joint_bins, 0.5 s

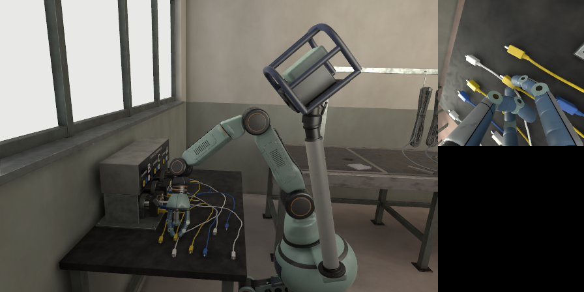R joints -3 11 107 30 52 72, 456 125 21, 0 41 -91, 2 -91 -41, 19, tips 0 29 102, 13 2 149, -11 3 149. Torso joints 45. Base. Camera 253 1047 599, 5 -97 -24, -100 -6 3

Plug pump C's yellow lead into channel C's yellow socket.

136 107 126 126 138 163 8 128 128 128 128 128 128 128 128 128 128 128 128 128
